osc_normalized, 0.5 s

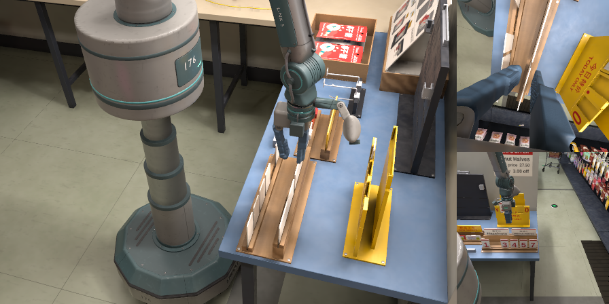R 541 -149 195, 1 0 -100, 99 14 1, 22. Base. Camera 807 -1028 1044, -34 65 -67, 90 43 -4

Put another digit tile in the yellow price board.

[-0.411, -0.229, -0.278, 0.000, 0.000, 0.000, 0.51, 0.000, 0.000, 0.000]
